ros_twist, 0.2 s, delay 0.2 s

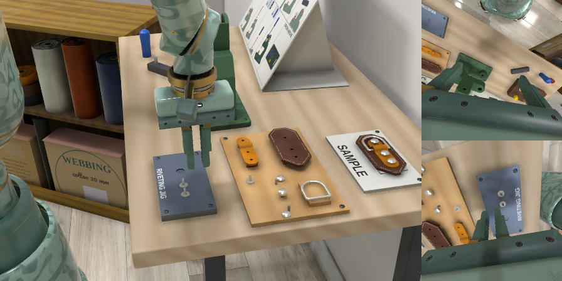R 373 -346 49, 0 0 -100, -97 25 0, 13. L 408 -51 232, 0 0 -100, 0 100 0, 110. Camera 124 -981 499, 34 78 -52, 91 -42 -4

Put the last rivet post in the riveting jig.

right_twist: {linear: {x: 0.136, y: -0.056, z: -0.022}, angular: {x: 0.00, y: 0.01, z: 0.00}}
right_gripper: {position: 0.013}
left_twist: {linear: {x: 0.000, y: 0.000, z: 0.000}, angular: {x: 0.00, y: 0.00, z: 0.00}}
left_gripper: {position: 0.110}
